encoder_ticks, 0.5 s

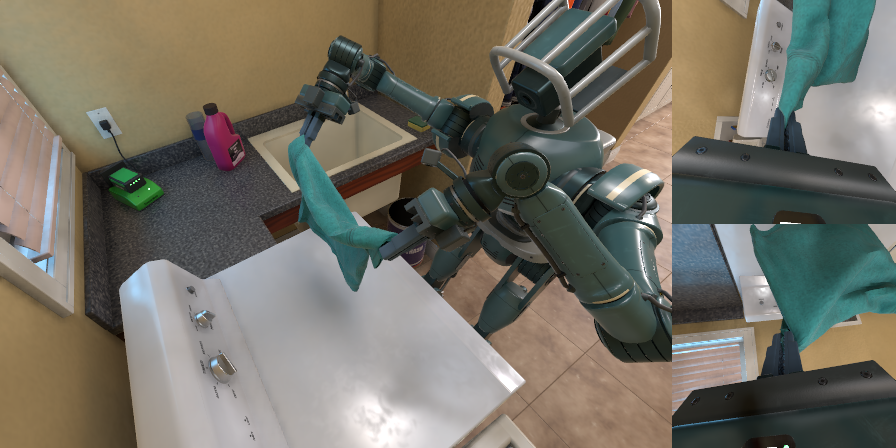R joints 127 51 -91 94 -86 72 -152, 555 -210 1324, 71 25 -66, -34 94 0, 3. L joints 95 33 -51 95 -110 92 -40, 559 121 1295, 68 -31 -67, -71 -4 -70, 3. Torso joints 423. Base. Camera 761 367 1686, -29 -64 -71, -87 48 -8
3490,2623,1017,3119,1066,2866,320,3,3132,2427,1467,3134,798,3090,1597,3,423,0,0,2048

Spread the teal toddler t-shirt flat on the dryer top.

3475,2649,1013,3129,1062,2862,306,6,3175,2415,1431,3134,755,3133,1592,5,423,0,0,2048
